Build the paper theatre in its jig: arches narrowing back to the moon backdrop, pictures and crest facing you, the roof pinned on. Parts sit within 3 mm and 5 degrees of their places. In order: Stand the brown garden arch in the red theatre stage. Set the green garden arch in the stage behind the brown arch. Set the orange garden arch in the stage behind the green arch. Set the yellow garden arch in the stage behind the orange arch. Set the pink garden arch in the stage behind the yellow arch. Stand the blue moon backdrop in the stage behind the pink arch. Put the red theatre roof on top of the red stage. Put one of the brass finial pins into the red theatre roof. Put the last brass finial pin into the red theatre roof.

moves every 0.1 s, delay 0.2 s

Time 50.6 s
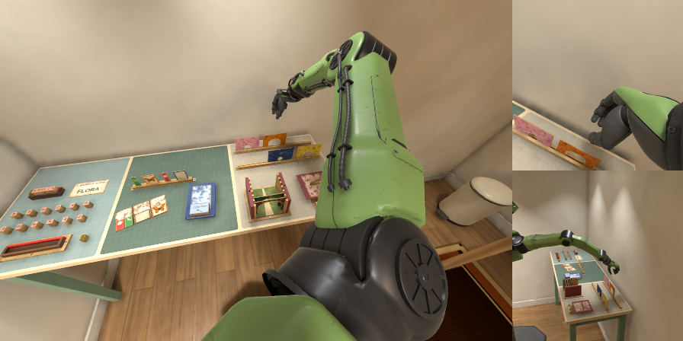C549 R520612433481598505480491598018t515530624i524563626m507563625r490540566e547532345 E457549

R500522500e500522500
R500523501e499523500
R500524501e499523500
R500523501e499523500
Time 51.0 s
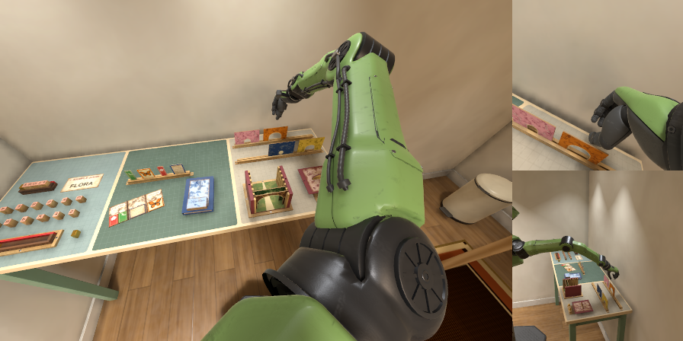C549 R520613434482598505480491598018t515530624i524563626m507563625r490540566e547533345 E457549

R500521501e500522500
R500516500e501521499
R500509500e501513499
R500503500
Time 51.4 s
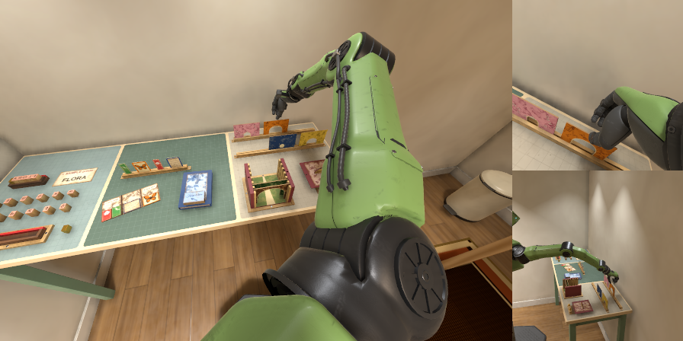C549 R520613434482598505480491598018t515530624i524563626m507563625r490540566e547532345 E457549

hold
R499500499
hold
hold
